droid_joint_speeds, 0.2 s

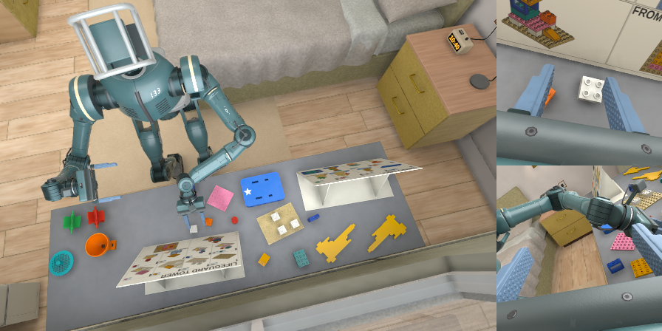R joints 31 30 1 110 -66 85 -23, 415 -140 301, 1 99 -11, 95 -4 -30, 110. L joints 71 29 -86 97 -148 72 74, 589 90 70, 68 -2 -73, -3 -100 0, 54. Torso joints 295. Base. Camera 827 287 1256, -36 6 -93, 21 98 -2

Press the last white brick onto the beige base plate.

[0.00, 0.00, 0.00, 0.00, 0.00, 0.00, 0.00, 0.00, -0.12, -0.15, -0.08, 0.01, -0.40, -0.07, 0.18, 0.51, 0.000, 0.000, 0.000, 0.00]
